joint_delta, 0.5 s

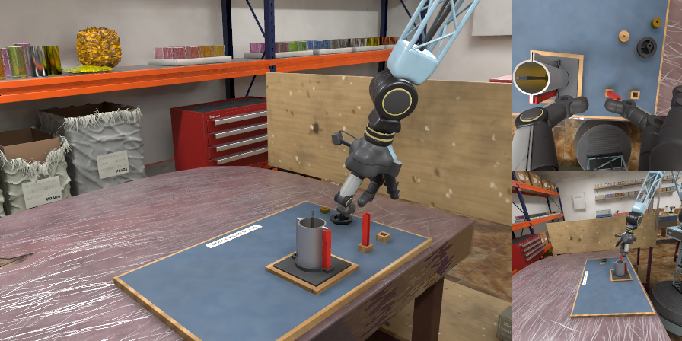R joints -17 28 -5 124 -26 14 132, 656 96 143, 30 -8 -95, -8 -99 5, 25, tips 0 -25 158, 30 125 157, 0 23 160, -30 121 160. Torso joints 508. Base. Camera 200 962 523, 63 -72 -29, -76 -65 -3

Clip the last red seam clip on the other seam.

R552507502520485463463501t500500501i500500500m500500500r500502498 B500500500
